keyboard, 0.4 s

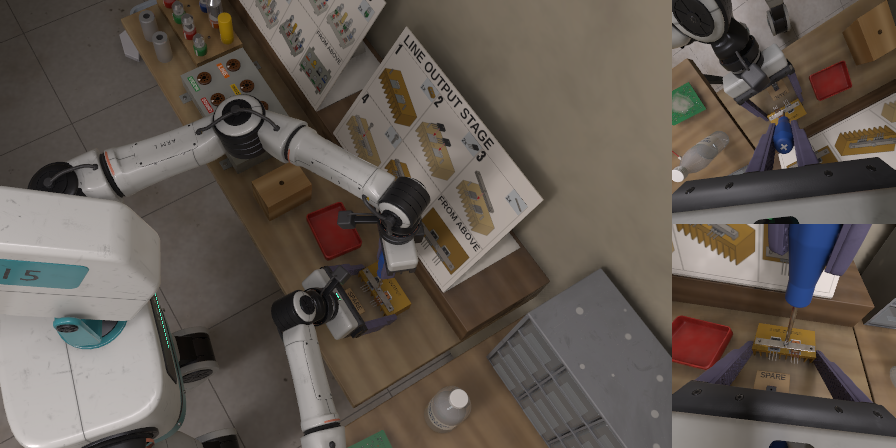R 132 1387 469, 60 71 37, 52 0 -86, 112. L 142 1228 474, 0 100 0, -16 0 99, 27. Base. Camera 1415, 4 91 41, 100 -4 0

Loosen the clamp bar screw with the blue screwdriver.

R> x10 L> f4 w1 x27
